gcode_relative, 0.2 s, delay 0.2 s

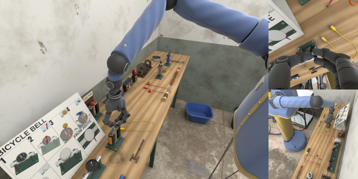R 703 101 114, 0 0 -100, -46 -89 0, 0, tips 0 -12 160, 15 7 160, -15 12 161. Base. Camera 333 610 736, 39 -75 -54, -88 -47 2

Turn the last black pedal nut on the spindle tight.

G91 G1 X-2.2 Y-1.9 Z-0.6 A0.1 B0.1 C-21.7 S0.0
M100 (thumb) 0.0 1.8 -1.1
M100 (index) 0.0 -1.6 -1.2
M100 (middle) 0.0 -1.5 -1.1
